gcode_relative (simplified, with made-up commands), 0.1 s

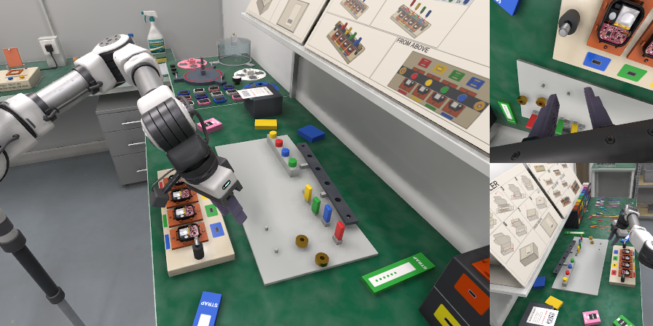R 692 -168 84, 39 -6 -92, -44 87 -24, 38. Base. Camera 601 -566 506, 23 77 -59, 95 -30 -2

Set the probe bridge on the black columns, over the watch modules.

G91 G1 X24.2 Y10.3 Z-0.5 A-4.0 B0.1 C4.1 S40.8
